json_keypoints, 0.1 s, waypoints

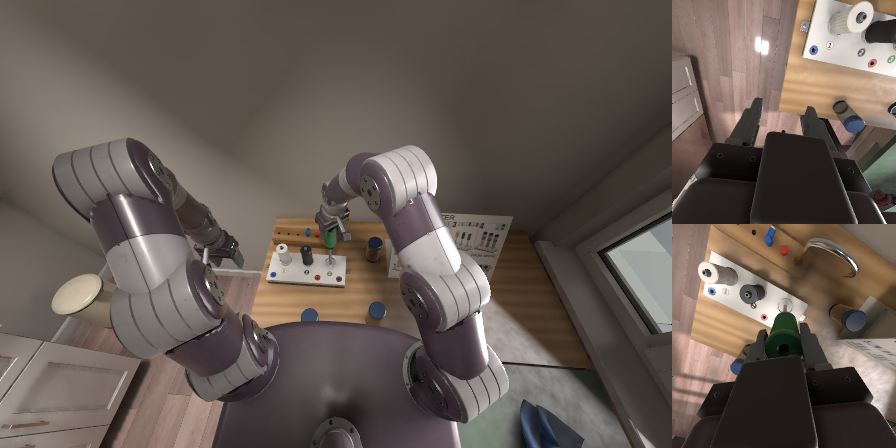R 466 57 287, 14 11 -99, 61 -79 0, 44. L 330 360 282, 1 1 -100, 0 -100 -1, 60. Base. Camera 16 8 942, 59 4 -81, 7 -100 0
{"right": {"points": [449.4, 44.3, 404.7, 446.2, 82.2, 286.5, 485.3, 31.6, 286.5]}, "left": {"points": [329.2, 359.1, 401.6, 330.3, 319.9, 281.3, 330.5, 399.7, 281.8]}, "base": [0.0, 0.0, 0.000]}

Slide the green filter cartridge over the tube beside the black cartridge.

{"right": {"points": [453.3, 44.4, 375.8, 449.5, 78.3, 257.7, 486.9, 39.9, 257.6]}, "left": {"points": [329.5, 358.4, 401.9, 330.5, 318.9, 281.8, 329.9, 398.7, 282.1]}, "base": [-0.5, 0.0, 0.000]}
